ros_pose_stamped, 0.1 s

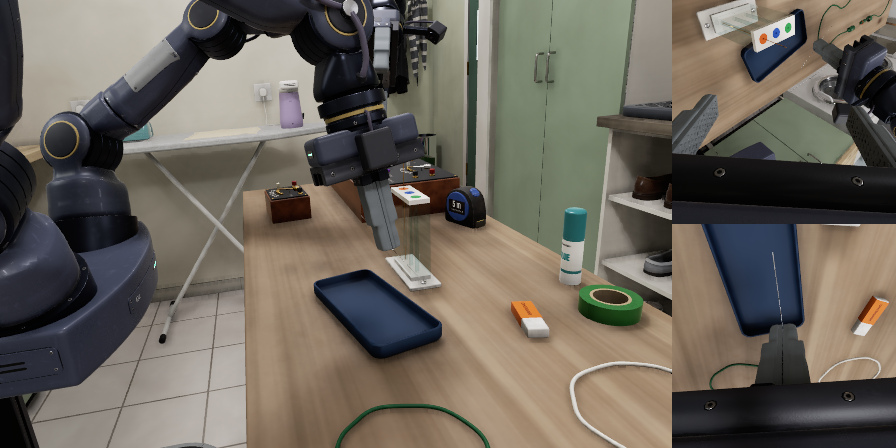R 504 -315 106, 16 -17 -97, 98 16 14, 0. L 571 -82 240, -26 -67 -69, -14 -68 72, 110. Camera 373 -773 278, 16 94 -31, 98 -19 -7
right_pose: {position: {x: 0.5045, y: -0.3152, z: 0.1059}, orientation: {x: 0.648, y: 0.752, z: -0.010, w: 0.118}}
right_gripper: {position: 0.0000}
left_pose: {position: {x: 0.5712, y: -0.0824, z: 0.2404}, orientation: {x: 0.912, y: -0.118, z: -0.095, w: 0.380}}
left_gripper: {position: 0.1100}

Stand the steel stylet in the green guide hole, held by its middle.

right_pose: {position: {x: 0.5089, y: -0.3073, z: 0.1312}, orientation: {x: 0.659, y: 0.749, z: 0.050, w: 0.049}}
left_pose: {position: {x: 0.5712, y: -0.0823, z: 0.2404}, orientation: {x: 0.912, y: -0.118, z: -0.095, w: 0.380}}
